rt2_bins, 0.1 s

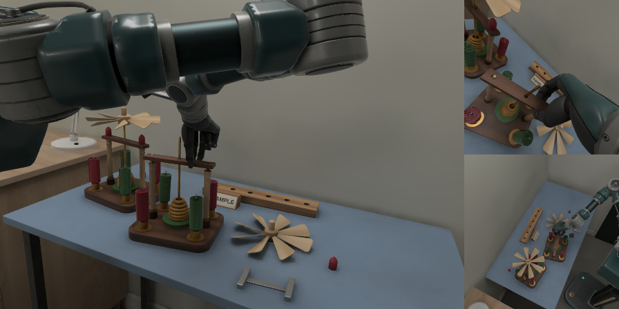R 463 -22 998, -1 3 -100, 91 42 1, 21, tips 14 29 124, 23 65 125, 7 66 125, -10 43 56, -22 42 51. Base. Camera -104 -580 1248, 76 59 -28, 62 -78 6

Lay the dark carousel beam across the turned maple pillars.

0 128 128 126 128 128 128 237 128 128 128 128 128 128 128 128 128 128 128 128 128 128 128 128 128 128
